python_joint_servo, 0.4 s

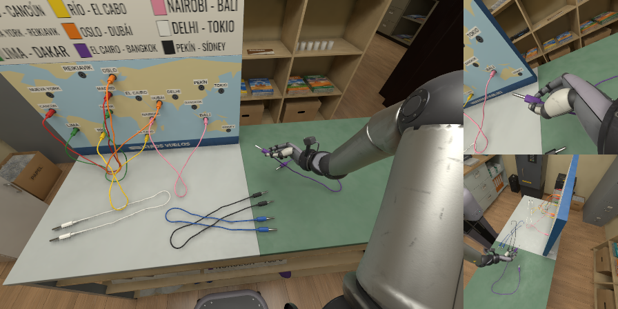R joints 140 19 -17 114 -75 52 115, 520 -173 155, 22 92 -34, 90 -33 -30, 5, tips 13 27 104, 13 50 105, 6 38 54, -8 36 48. Torso joints 788. Base. Head -6 49. Camera 128 -10 608, 66 -6 -75, -10 -99 0
arm.servo_j([2.438, 0.338, -0.292, 1.990, -1.308, 0.910, 2.009])
arm.gripper.move(0.005)
arm.move_thumb(0.013, 0.027, 0.104)
arm.move_index(0.013, 0.050, 0.105)
arm.move_middle(0.006, 0.038, 0.054)
arm.move_ring(-0.008, 0.036, 0.048)
torso.move(0.788)
base.move(0.000, 0.000, 0.000)
head.move(-0.100, 0.850)

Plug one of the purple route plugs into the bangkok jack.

arm.servo_j([2.577, 0.209, 0.019, 2.178, -0.871, 0.650, 2.293])
arm.gripper.move(0.000)
arm.move_thumb(0.014, 0.033, 0.102)
arm.move_index(0.014, 0.043, 0.103)
arm.move_ring(-0.008, 0.036, 0.047)
